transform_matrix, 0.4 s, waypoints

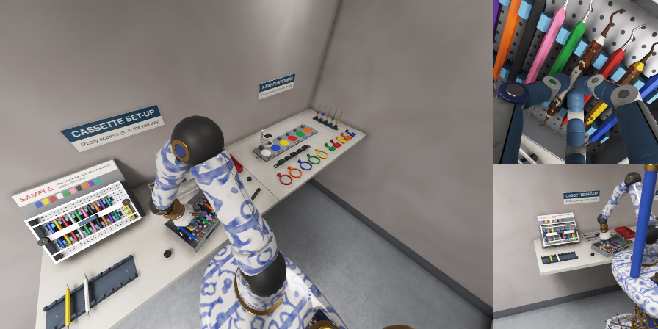R 418 62 32, 9 -26 -96, -29 92 -28, 4, tips 0 -15 147, 7 3 146, -6 3 146. Base. Camera 3 100 733, 55 -45 -71, -64 -77 0
matrix: -0.954 -0.287 0.086 0.418 -0.299 0.917 -0.265 0.062 -0.003 -0.278 -0.961 0.032; gripper: 0.004; thumb: 0.000 -0.015 0.147; index: 0.007 0.003 0.146; middle: -0.006 0.003 0.146
base: 0.000 0.000 0.000

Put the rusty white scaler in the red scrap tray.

matrix: -0.955 -0.288 0.075 0.418 -0.298 0.923 -0.244 0.062 0.001 -0.255 -0.967 0.036; gripper: 0.000; thumb: 0.000 -0.011 0.144; index: 0.001 0.001 0.143; middle: 0.001 0.000 0.142
